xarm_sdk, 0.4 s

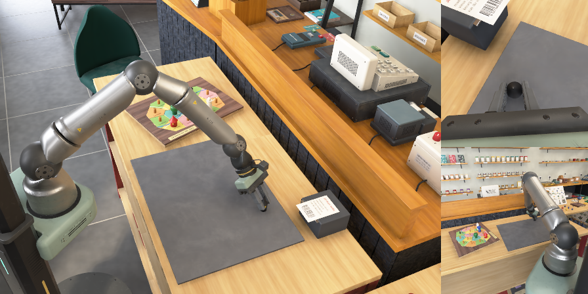R 409 -559 39, -7 -57 -82, -99 11 0, 25. Base. Camera -535 -923 1134, 66 37 -65, 50 -87 1
arm.set_servo_cartesian([409.1, -558.8, 38.9, 179.7, -34.9, -96.3])
arm.set_gripper_position(197)
base.move(0.0, 0.0, 0.0)

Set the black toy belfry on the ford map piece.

arm.set_servo_cartesian([413.1, -553.8, 55.0, 179.7, -34.9, -95.8])
arm.set_gripper_position(0)
base.move(-0.1, -0.1, 0.0)
